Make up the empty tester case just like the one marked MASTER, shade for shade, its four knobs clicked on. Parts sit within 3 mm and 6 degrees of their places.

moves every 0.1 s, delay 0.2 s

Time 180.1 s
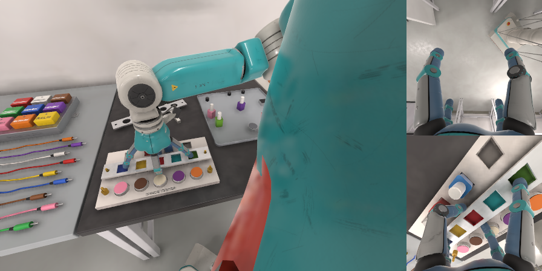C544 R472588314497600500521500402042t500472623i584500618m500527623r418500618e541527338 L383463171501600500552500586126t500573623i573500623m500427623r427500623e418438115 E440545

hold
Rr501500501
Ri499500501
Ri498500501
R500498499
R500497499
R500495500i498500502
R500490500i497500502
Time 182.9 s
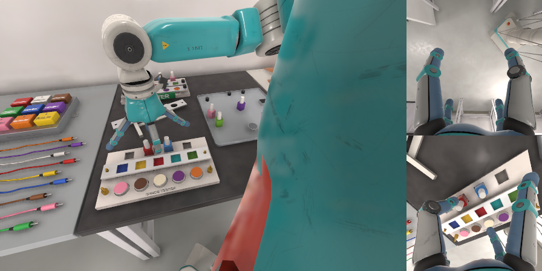C544 R469573322498600498548500412075t500456623i594500611m500544623r404500609e539518347 L383463171501600500552500586126t500573623i573500623m500427623r427500623e418438115 E440545

R494501519501481500500
R494501519501482500500
R494501519500482500500
R495501520500482500500
R495501519501481500500
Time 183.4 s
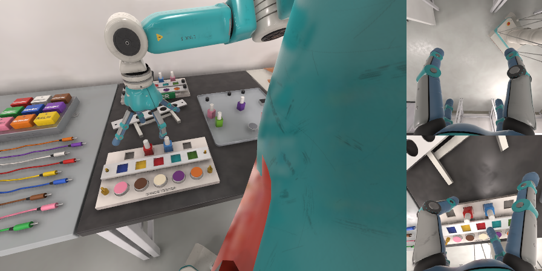C544 R466574333499600498575500434075t500456623i594500611m500544623r404500609e537512351 L383463171501600500552500586126t500573623i573500623m500427623r427500623e418438115 E440545

R494501519501481500500
R494502519500482500500
R494502519500482500500
R494502519500482500500
R494501520501482500500
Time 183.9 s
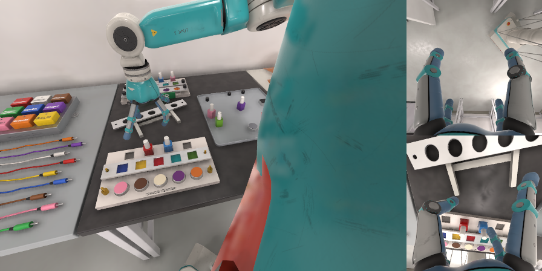C544 R463576344500600498593500464075t500456623i594500611m500544623r404500609e534507353 L383463171501600500552500586126t500573623i573500623m500427623r427500623e418438115 E440545

R494502519501481501500
R494502519501481501500
R494503519500482500500
R494502519500482500500
R494503519501482500500
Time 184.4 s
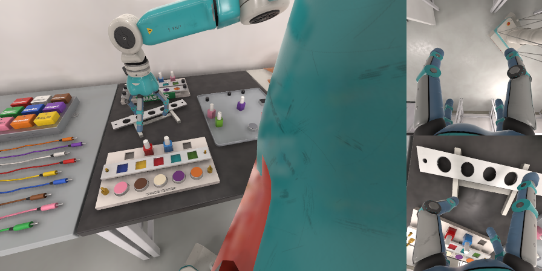C544 R459578355500600499600500499075t500456623i594500611m500544623r404500609e530504354 L383463171501600500552500586126t500573623i573500623m500427623r427500623e418438115 E440545

R494503519501482501500
R494503519500481501500
R494503519500481500500
R495504517501483500500
R496504514501486500500
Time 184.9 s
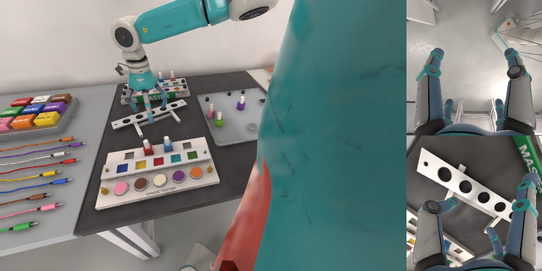C544 R456580366500600499594500533075t500456623i594500611m500544623r404500609e524503353 L383463171501600500552500586126t500573623i573500623m500427623r427500623e418438115 E440545

R497504510501490501500
R498504506500495501500
R500503503500498500500
hold
hold
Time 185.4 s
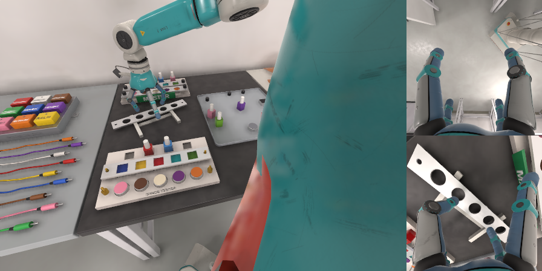C544 R454583372500600500586500550075t500456623i594500611m500544623r404500609e519503351 L383463171501600500552500586126t500573623i573500623m500427623r427500623e418438115 E440545

hold
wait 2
R500502500501500499500
R500505500501499499500
R500508500
R500510500
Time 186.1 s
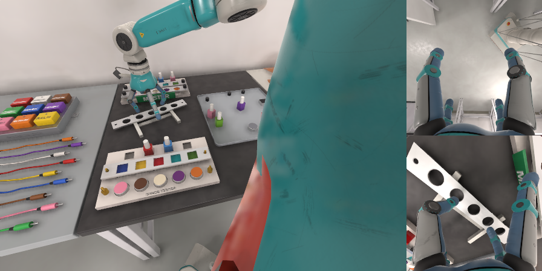C544 R454585372501600501586499551075t500456623i594500611m500544623r404500609e518503351 L383463171501600500552500586126t500573623i573500623m500427623r427500623e418438115 E440545

R501511500
R500510500
R500507500
R500503499
hold
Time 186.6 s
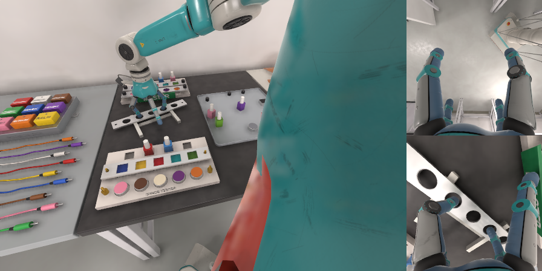C544 R454590372501600501586499552075t500456623i594500611m500544623r404500609e515506348 L383463171501600500552500586126t500573623i573500623m500427623r427500623e418438115 E440545

R501499500
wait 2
Rt500505500i502500498m500495500
hold
Rt500505500m500495500
Rt500505500m500495500
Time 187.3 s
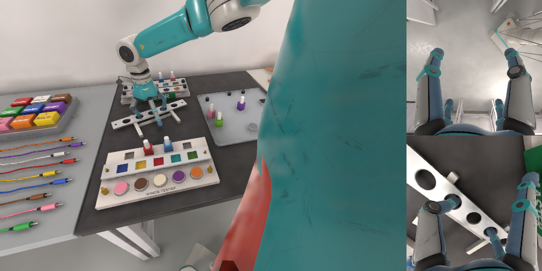C544 R454591372501600501586499552071t500458623i594500611m500543623r404500609e515506348 L383463171501600500552500586126t500573623i573500623m500427623r427500623e418438115 E440545

Rt500505500m500495500
Rt500500501m500495500
Rt500502499m500496499
Rt500507498i501500499m500489497r502500501
Rt500513496i498500501m500484495r505500504
Rt500513497i496500503m500483495r505500504
R501497500t500513497i495500504m500483496r505500504
R501494500i497500502r505500504
